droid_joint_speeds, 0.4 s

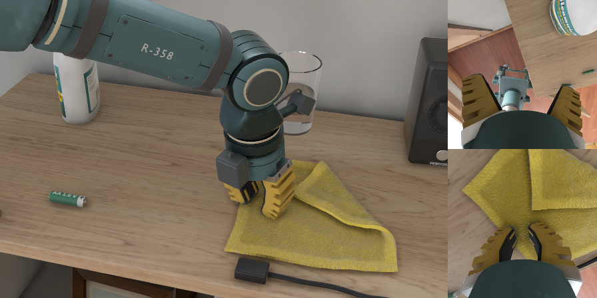R joints 31 67 2 42 -16 54 -29, 682 -507 816, 17 1 -98, 8 -100 0, 22. L joints -27 43 -2 93 -20 55 38, 546 -26 1000, 0 0 -100, 0 -100 0, 87. Torso joints 97. Camera 198 -884 1292, 62 56 -55, 67 -74 1

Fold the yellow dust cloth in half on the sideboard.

[0.00, -0.01, 0.00, 0.03, 0.00, -0.02, 0.01, 0.80, 0.00, 0.00, 0.00, 0.00, 0.00, 0.00, 0.00, 0.00, 0.000]
